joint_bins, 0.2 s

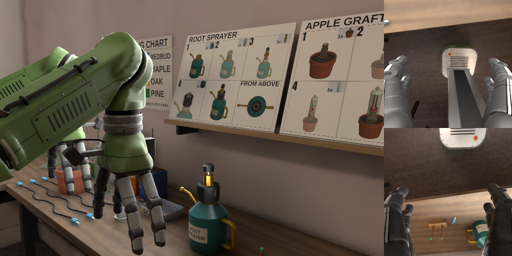R joints -10 -55 95 78 106 164 26, 360 -146 223, 0 0 -100, 0 100 0, 126, tips 18 -74 147, 18 74 147, -18 74 147, -18 -74 147. L joints -9 -56 95 79 106 164 -155, 357 152 223, 0 0 -100, 0 -100 0, 126, tips 18 74 147, 18 -74 147, -18 -74 147, -18 74 147. Torso joints 778. Base. Camera 141 -619 455, 59 79 -15, 80 -60 0

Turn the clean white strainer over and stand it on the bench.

128 128 128 128 128 128 128 255 128 128 128 128 128 128 128 128 128 128 128 128 128 128 128 128 128 128 128 255 128 128 128 128 128 128 128 128 128 128 128 128 128 128 128 128
